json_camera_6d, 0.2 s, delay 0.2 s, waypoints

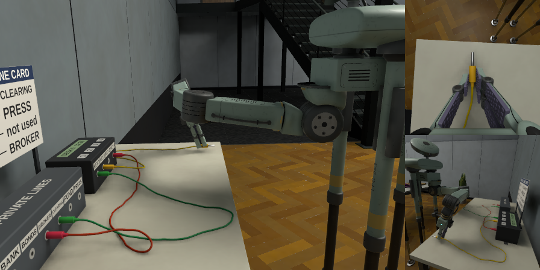R -7 32 1399, 33 91 25, 6 24 -97, 14. Base. Camera 417, -2 -97 -25
{"arm": {"position": [-0.007, 0.032, 1.399], "rotation": [0.942, -0.335, -0.029, 0.057, 0.243, -0.968], "gripper": 0.014}, "base": [0.000, 0.000, 0.000]}

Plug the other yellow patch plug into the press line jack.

{"arm": {"position": [-0.030, 0.011, 1.341], "rotation": [0.881, -0.408, 0.241, 0.353, 0.227, -0.908], "gripper": 0.000}, "base": [0.000, 0.000, 0.000]}
